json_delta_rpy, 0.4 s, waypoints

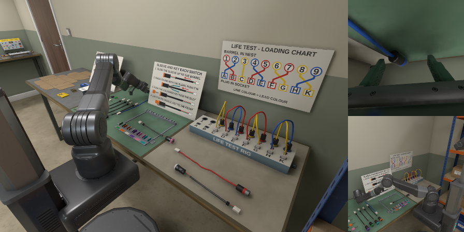R 752 413 27, 64 -30 -71, 36 93 -7, 80. Base. Camera -143 -591 605, 65 57 -51, 65 -76 -2

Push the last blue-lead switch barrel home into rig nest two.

{"arm": {"position": {"x": 3.9, "y": -1.2, "z": -7.0}, "rotation": {"roll": 0.0, "pitch": -0.1, "yaw": 0.1}}, "base": {"forward": 0.0, "left": -0.2, "turn_left": 0.0}}
